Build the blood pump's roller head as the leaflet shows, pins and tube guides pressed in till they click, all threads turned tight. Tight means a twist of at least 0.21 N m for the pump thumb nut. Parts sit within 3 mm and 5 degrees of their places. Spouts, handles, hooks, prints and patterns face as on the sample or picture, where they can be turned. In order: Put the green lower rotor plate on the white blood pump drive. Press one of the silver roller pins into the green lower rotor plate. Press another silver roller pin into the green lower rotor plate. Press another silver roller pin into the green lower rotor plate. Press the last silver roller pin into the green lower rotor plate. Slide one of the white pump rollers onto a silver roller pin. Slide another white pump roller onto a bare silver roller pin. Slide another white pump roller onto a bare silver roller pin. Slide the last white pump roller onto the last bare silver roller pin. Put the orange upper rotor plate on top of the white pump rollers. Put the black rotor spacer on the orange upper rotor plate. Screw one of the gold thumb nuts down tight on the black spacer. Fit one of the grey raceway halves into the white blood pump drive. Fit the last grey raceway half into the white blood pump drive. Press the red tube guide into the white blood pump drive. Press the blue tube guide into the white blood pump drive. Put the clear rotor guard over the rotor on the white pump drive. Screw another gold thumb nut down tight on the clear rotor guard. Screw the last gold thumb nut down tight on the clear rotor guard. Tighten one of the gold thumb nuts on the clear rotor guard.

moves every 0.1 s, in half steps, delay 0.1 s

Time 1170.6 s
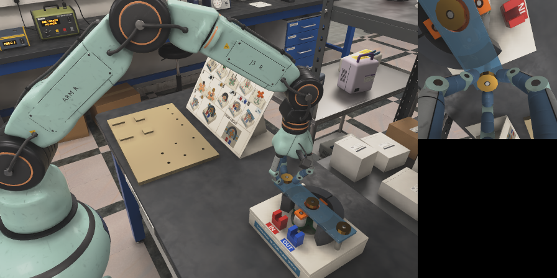C536 R548639402500600500403500524027t500479647i519511647m481511646e471538392

R500500500500480500500i500499499m504497500
Rt500504498i496497498m503498499
Rt500510496i490493495m509496496
R501502501500508500500t500512495i487491494m511494494
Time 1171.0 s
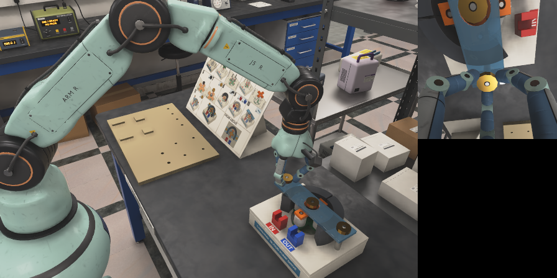C536 R548639402500600500401500515025t500480647i518511647m483510647e471538392

R500500503500546500500
R499500501500588500500
R500500500500606500500i487493494
R500500500500610500500t500512495i485493493m510491494
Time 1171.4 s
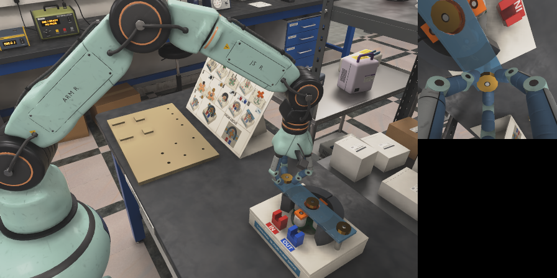C536 R548639402500600500424500565024t500481647i518510647m484511646e472538392

R500500500500608500500t500513495i483492492m512490493
R500500500500610500500t500515494i482491491m513489492
R500500500500612500500m514490492
R500500500500610500500
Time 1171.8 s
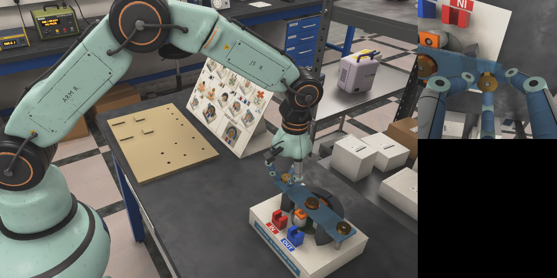C536 R548639402500600500496500600023t500481647i517510647m484510646e471538392

R501500501500612500500
R501500501500610500500
R500500500500608500500
R500500500500612500500
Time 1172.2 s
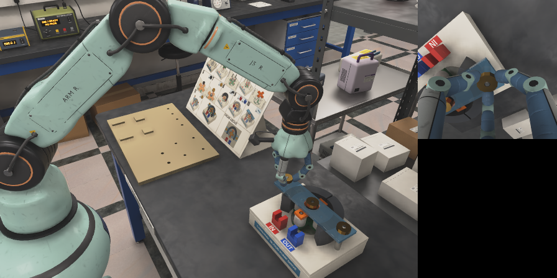C536 R548639402500600500572500569023t500481647i517510647m484511646e472538393

R500500500500610500500
R500500500500612500500t500514493m514489491
R500500500500608500500
R500500500500612500500
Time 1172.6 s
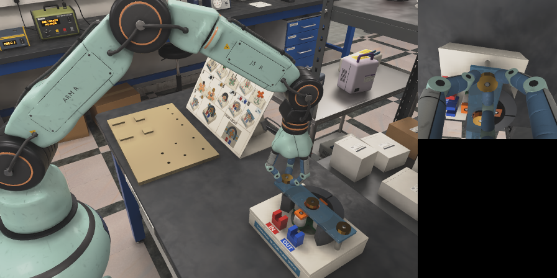C536 R548640402500600500600500494023t500481647i517510647m484511646e472538393

R500500500500612500500
R500498500500608500500
R500498500500610500500
R500500500499612499500
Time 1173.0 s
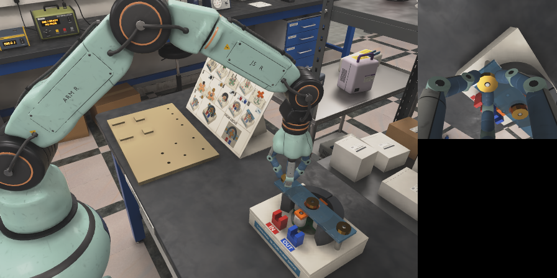C536 R548640402500600500563501422023t500481647i517511647m483511646e472538392

R500500500499612499500
R500498500500608500500
R500498500500610500500
R499500501500610500500
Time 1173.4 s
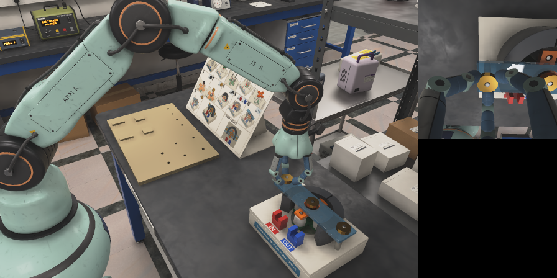C536 R548640402500600500484500401023t500481647i517511647m483511646e472538393

R499498501500612500500m514488492
R500498500500610500500t500510496i487493494m510491494
R499498501500610500500t500504499i495497498m504497498
R499498501500596500500t500499500i501500500m499501500
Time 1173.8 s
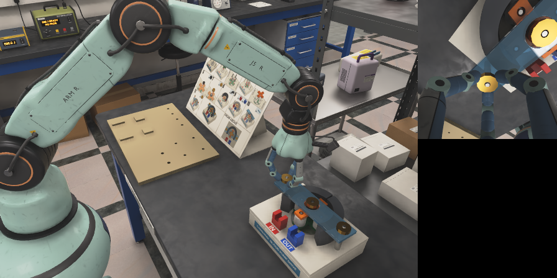C536 R548640402500600500416500446024t500481647i517511647m483511646e472538392

R499498501500518500500t500497500i503502500m497502500
R500498500500436500500t500495500i504503500m495502500
R500498500500398500500t500495499i503502499m495502500
R500498500500390500500m497500500
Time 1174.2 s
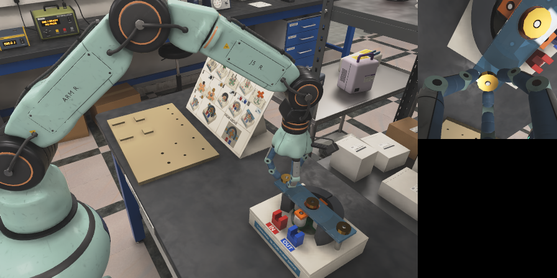C536 R548639402500600500432500427033t500476647i521513647m479513646e471538393

R500498500500388500500
R500498500500388500500i500499500
R500500500500390500500
R500500500500390500500
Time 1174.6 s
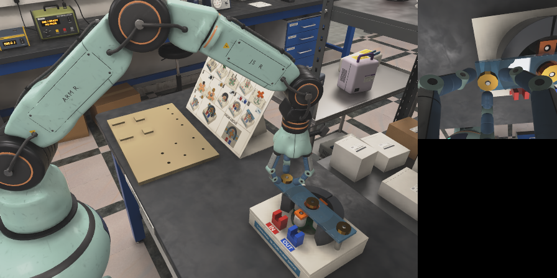C536 R548639402500600500510500401035t500474646i522513647m478513646e471537393

R500500500500390500500
R500500500500390500500
R500500500500388500500
R500500500500390500500
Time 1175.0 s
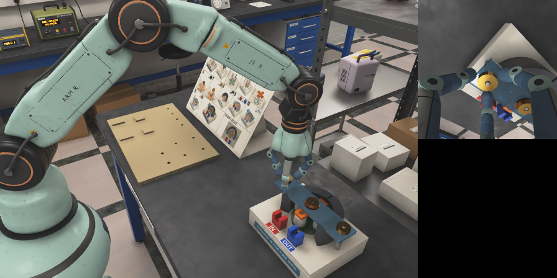C536 R548639402500600500580500440035t500474646i522513647m478513646e471537393

R500500500500390500500
R500500500500388500500
R500500500500390500500
R500500500500390500500
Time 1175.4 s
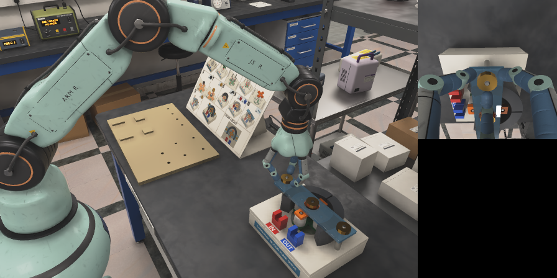C536 R548639402501600500598499521035t500474646i522513647m478513646e471537392

R500500500500392500500
R500500500499390501500
R500500500499388501500
R500500500500388500500
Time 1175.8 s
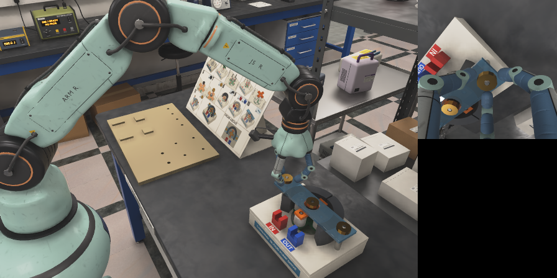C536 R548639402500600500552500586035t500474646i522513647m478513646e471537393

R500500500500388500500
R500500500500390500500
R500500500500392500500
R500500500500390500500
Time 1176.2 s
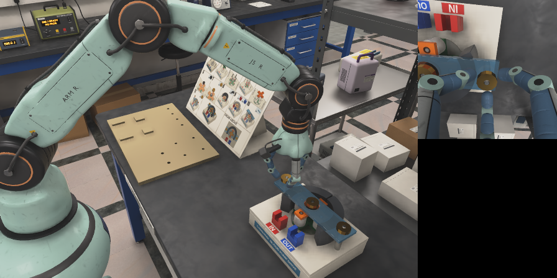C536 R548639402500600500471500596035t500474646i522512647m478513646e471537393

R500500500500388500500
R500502500500392500500t500504500i496498500m504498500
R500504500500388500500
R500504500500398500500t500504500i496498500m504498500
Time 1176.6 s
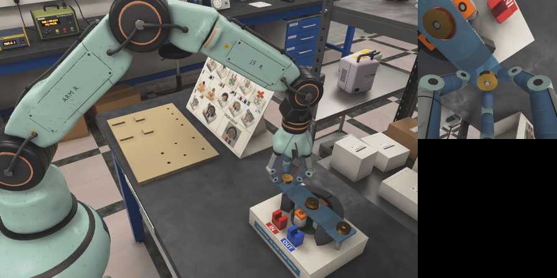C536 R548639402500600500409500541030t500477646i520511647m480511646e471538393

R500502500500438500500t500504500i496497500m504498500
R500500500500476500500t500499500i500499500m504498500
Rt500499500m501499500
Rt500505498i493496497m506497497
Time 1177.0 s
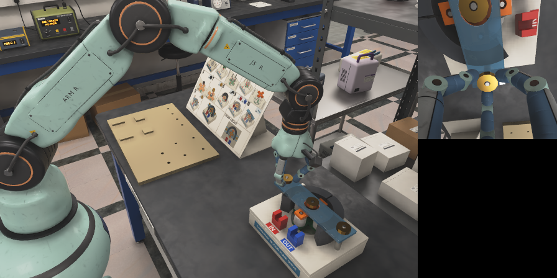C536 R548639402500600500401500514027t500477647i519511647m482510647e472538393

R500500500501510499500t500509497i489494495m509495495
R500500500501548499500t500507498i491495496m507496497
R500500500500588500500t500507497i490495495m508495496
R500500500499606501500t500508497i488494494m509494495
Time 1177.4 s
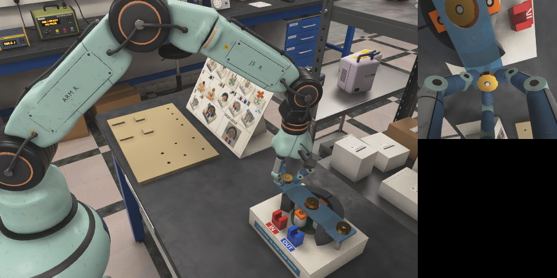C536 R548640402500600500411500547024t500479646i518510647m484510646e471537392

R500500500500612500500t500509496i487493494m511493494
R500500500500610500500t500510496i485493493m513492493
R500498500500612500500t500512495i484492492m514491493
R500498500500612500500i483492492m515491492
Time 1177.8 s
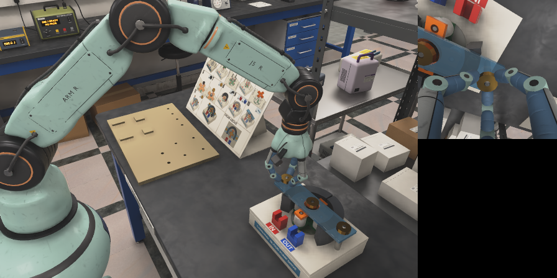C536 R548640402500600500476500597024t500479646i517509646m484509646e471538393

R500498500500610500500
R500498500500612500500
R500498500500608500500
R500498500500612500500
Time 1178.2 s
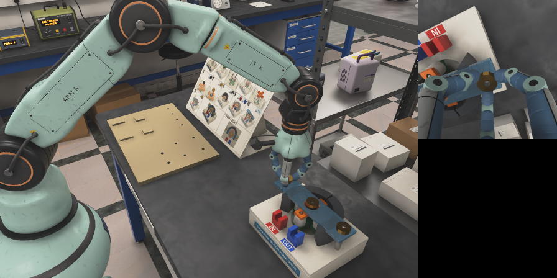C536 R548640402500600500555500583023t500479646i517509646m484509646e472538393

R500498500500612500500
R499498501501610499500
R499498501501612499500
R500498500500612500500i483494492m515490492
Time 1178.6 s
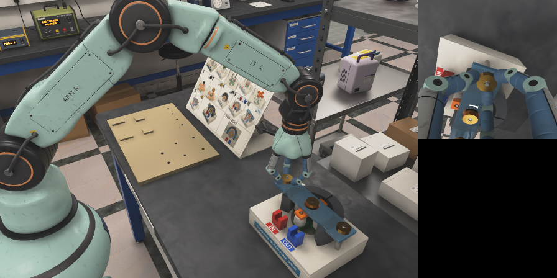C536 R548640402501600500599499514023t500480646i517509646m483510646e471538393

R500498500500610500500
R499498501500610500500
R499498501500612500500
R500498500500612500500
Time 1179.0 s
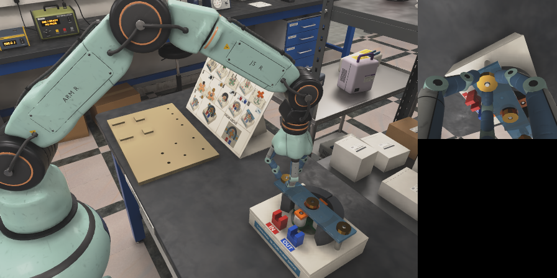C536 R548640402500600500577500436023t500480646i517510647m483510646e472538393

R500498500500612500500
R499498501500612500500
R499498501500608500500i481495491m514487491
R499498501501580499500i480497491m513485491
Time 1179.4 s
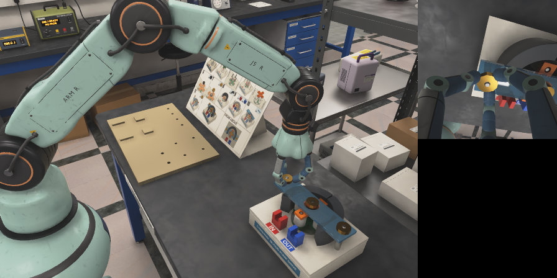C536 R548640402500600500506500400023t500481646i519507647m486514646e472538393

R500500500500492500500i479499491m512483491
hold
Ri479499490m511484491
hold
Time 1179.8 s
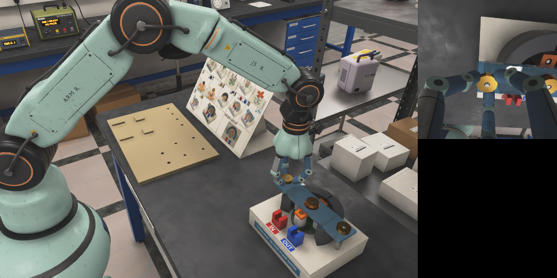C536 R549640402500600500510500400023t500481646i517509646m483512646e472538393

Ri480499491m512484491
Rt500511494i479498490m515483489
R497500500500516500500t500515493i475496487m520480486
R496500502500536500500m520480485
R496498502500546500500t500515493
R499498501500546500500i477493487m518479485
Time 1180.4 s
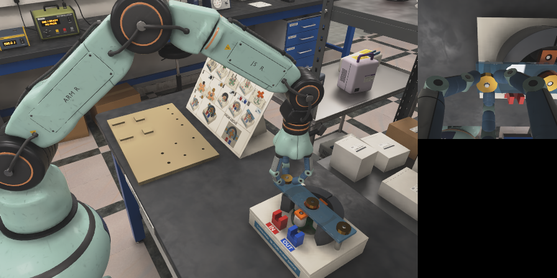C536 R548640402500600500493500400022t500481646i514512646m486512646e472538393

R499500501500536500500
R499500501500526500500t500516492m515478486
R499498501500520500500
R500500500500492500500
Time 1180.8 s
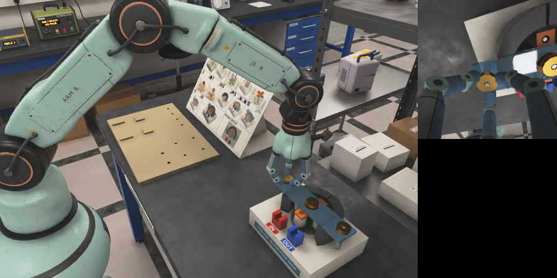C536 R548640402500600500470500405022t500481646i515511646m486513645e472538392

Ri478492488m515476486
hold
Ri480491489m514478487
hold
R500500503500512500500
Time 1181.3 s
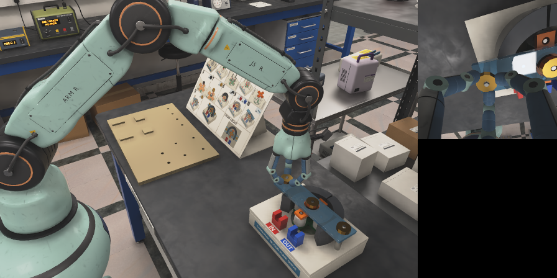C536 R548640402500600500476500403022t500480646i514511646m486512646e472538392

R500500503500532500500
R499500501500546500500
R500500503500550500500i480493489m514476486
R501500501499542501500
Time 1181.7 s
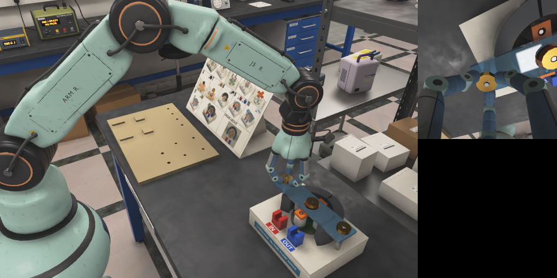C536 R548640402500600501454501411022t500480646i515510646m486512645e472538392

R500500500500500500500m512475487
hold
Rt500518491i480495490m513474486
Rm512475487
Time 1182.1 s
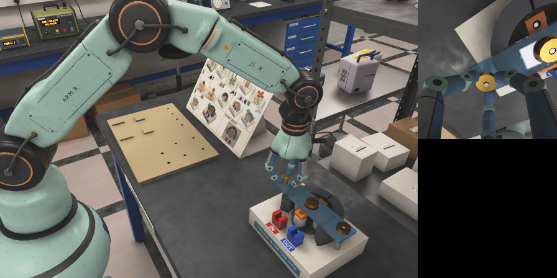C536 R548640402500600501451501413022t500480646i515510646m486512645e471538392

hold
Rt500517492i482493491m513477487
Rt500508496i491497496m508490495
Rt500499500i500501500m500500501
Rt500498500i502501500m498501500
Rt500496500i503502500m496501500
hold
